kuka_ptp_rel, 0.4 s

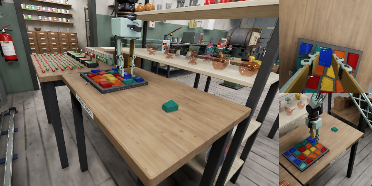R joints 0 45 107 -1 28 -94, 785 -8 885, 0 -1 -100, -100 -7 0, 42. Torso joints 165. Camera 384 -638 1073, 58 72 -38, 80 -60 6

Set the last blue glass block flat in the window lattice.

PTP_REL {A1 -8.58, A2 0.95, A3 -2.62, A4 -0.06, A5 1.58, A6 -30.29}
GRIP(33.8)
